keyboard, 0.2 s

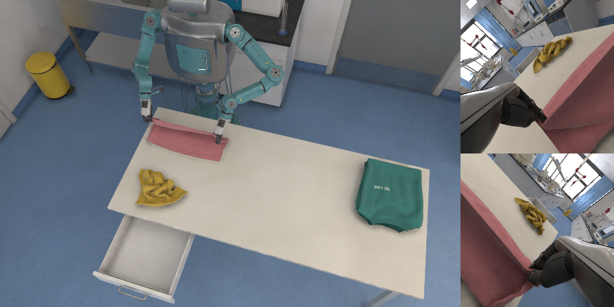R -508 1752 1302, 0 100 -1, -16 -1 -99, 0, tips 15 39 125, 21 50 126, 3 48 125. L -110 1752 1173, -1 100 0, 42 1 91, 0, tips 9 -59 118, 21 -42 123, 4 -73 124. Base. Camera 2678, -3 85 52, 100 3 0

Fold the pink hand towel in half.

R> a4 f13 s15 i4 l1 L> a6 f12 s15 i3 l2
